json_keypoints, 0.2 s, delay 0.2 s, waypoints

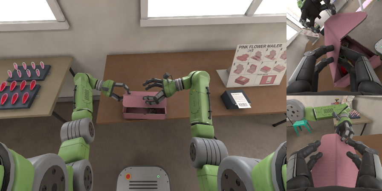R 482 -18 985, -1 93 -38, 100 0 -4, 70, tips 18 -43 147, 18 43 146, -18 43 146, -18 -42 147. L 526 86 916, -12 -94 -33, -70 31 -64, 1, tips 19 10 144, 18 -7 142, -18 -7 143, -18 9 143. Base. Head 0 55. Camera 105 0 1504, 57 0 -82, 0 -100 0
{"right": {"points": [484.1, -128.9, 1030.7, 437.5, -17.8, 987.0, 527.1, -17.7, 983.7], "thumb": [18.4, -42.8, 146.7], "index": [18.4, 42.8, 146.5], "middle": [-18.4, 42.7, 146.3], "ring": [-18.4, -42.4, 146.7]}, "left": {"points": [540.4, 198.5, 955.0, 518.5, 89.4, 908.9, 533.3, 82.8, 922.3], "thumb": [18.8, 10.2, 143.5], "index": [18.4, -6.9, 142.2], "middle": [-18.4, -7.0, 142.5], "ring": [-18.4, 9.0, 143.4]}, "base": [0.0, 0.0, 0.000], "head": [-0.002, 0.960]}

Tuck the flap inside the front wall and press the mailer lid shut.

{"right": {"points": [477.7, -84.1, 1005.3, 432.5, 26.2, 958.2, 522.3, 28.2, 962.5], "thumb": [18.4, -42.8, 146.8], "index": [18.4, 42.7, 146.6], "middle": [-18.4, 42.6, 146.5], "ring": [-18.4, -42.7, 146.7]}, "left": {"points": [537.6, 197.8, 955.1, 516.9, 89.3, 907.0, 530.8, 82.8, 920.1], "thumb": [18.8, -14.4, 128.1], "index": [18.4, 25.0, 120.6], "middle": [-18.4, 24.6, 121.1], "ring": [-18.4, -29.9, 112.1]}, "base": [0.0, 0.3, 0.000], "head": [-0.006, 0.961]}
